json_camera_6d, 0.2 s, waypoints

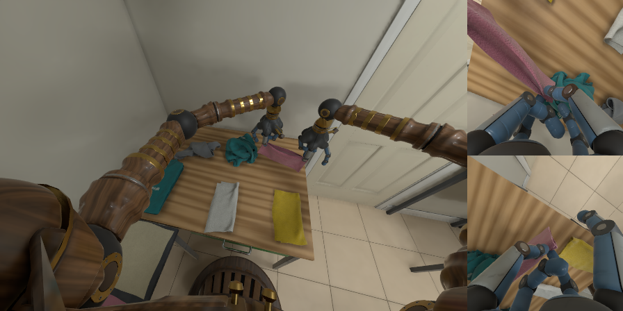R 378 2 825, 0 65 76, -45 68 -58, 2, tips 0 -2 174, 96 0 182, 0 19 180, 26 0 113. L 186 -73 892, 0 65 76, -45 68 -58, 7, tips 0 10 178, -26 0 114, -3 -17 179, -55 0 179. Base. Head 11 49. Camera 1593, 0 -65 -76
{"right": {"position": [0.378, 0.002, 0.825], "rotation": [0.894, 0.339, -0.292, -0.447, 0.684, -0.576], "gripper": 0.002, "thumb": [0.000, -0.002, 0.174], "index": [0.096, 0.000, 0.182], "middle": [0.000, 0.019, 0.180], "ring": [0.026, 0.000, 0.113]}, "left": {"position": [0.186, -0.073, 0.892], "rotation": [0.895, 0.341, -0.289, -0.447, 0.682, -0.579], "gripper": 0.007, "thumb": [0.000, 0.010, 0.178], "index": [-0.026, 0.000, 0.114], "middle": [-0.003, -0.017, 0.179], "ring": [-0.055, 0.000, 0.179]}, "base": [0.000, 0.000, 0.000], "head": [0.184, 0.855]}

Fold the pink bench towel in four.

{"right": {"position": [0.355, 0.025, 0.808], "rotation": [0.843, 0.405, -0.355, -0.539, 0.639, -0.549], "gripper": 0.000, "thumb": [0.000, 0.003, 0.170], "index": [0.091, 0.000, 0.182], "middle": [0.000, 0.008, 0.174], "ring": [0.026, 0.000, 0.113]}, "left": {"position": [0.172, -0.064, 0.887], "rotation": [0.846, 0.404, -0.349, -0.534, 0.639, -0.554], "gripper": 0.000, "thumb": [0.000, 0.001, 0.173], "index": [-0.026, 0.000, 0.114], "middle": [0.000, -0.006, 0.174], "ring": [-0.055, 0.000, 0.179]}, "base": [0.000, 0.000, 0.000], "head": [0.184, 0.855]}
